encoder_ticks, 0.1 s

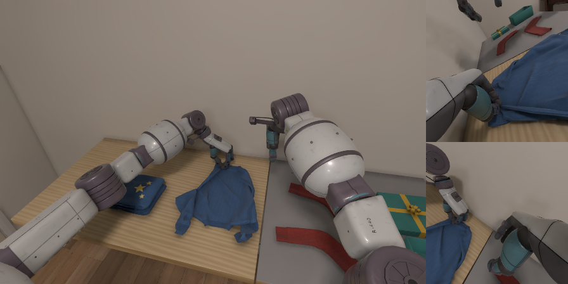R joints 133 36 -81 73 -103 70 -156, 971 -175 214, 0 1 -100, 97 26 0, 56, tips 21 20 153, 30 96 155, 5 96 155. L joints 119 10 -64 29 95 -73 -57, 1030 55 30, 0 0 -100, -35 94 0, 0, tips 17 -56 149, 28 -67 154, 5 -68 154. Torso joints 269. Camera 226 -302 752, 75 37 -56, 42 -91 -4
3565,2456,1128,2882,881,2841,273,56,21,20,153,30,96,155,5,96,155,3403,2159,1325,2373,3128,1213,1398,0,17,-56,149,28,-67,154,5,-68,154,269

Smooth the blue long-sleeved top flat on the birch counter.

3565,2456,1128,2882,881,2841,273,56,21,20,153,30,95,155,5,96,154,3396,2168,1323,2403,3123,1218,1417,0,26,-83,136,29,-44,143,6,-57,148,269
